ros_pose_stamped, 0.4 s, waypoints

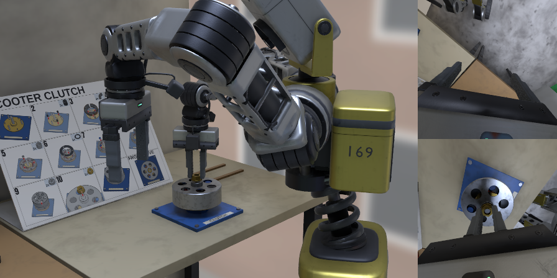R 343 -230 112, 0 0 -100, -100 -7 0, 21. L 318 248 296, 0 0 -100, 0 100 0, 110. Base. Camera -76 1138 618, 26 -92 -28, -96 -27 -1
right_pose: {position: {x: 0.3434, y: -0.2296, z: 0.1122}, orientation: {x: 0.732, y: -0.681, z: 0.002, w: 0.001}}
right_gripper: {position: 0.0212}
left_pose: {position: {x: 0.3184, y: 0.2480, z: 0.2964}, orientation: {x: 0.000, y: 1.000, z: 0.000, w: 0.000}}
left_gripper: {position: 0.1100}
base: {forward: 0.0000, left: 0.0000, turn_left: 0.000}

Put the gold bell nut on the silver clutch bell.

right_pose: {position: {x: 0.3444, y: -0.2303, z: 0.1112}, orientation: {x: 0.734, y: -0.679, z: 0.005, w: 0.003}}
right_gripper: {position: 0.0362}
left_pose: {position: {x: 0.3187, y: 0.2477, z: 0.2965}, orientation: {x: 0.000, y: 1.000, z: 0.000, w: 0.000}}
base: {forward: -0.0002, left: 0.0000, turn_left: 0.000}
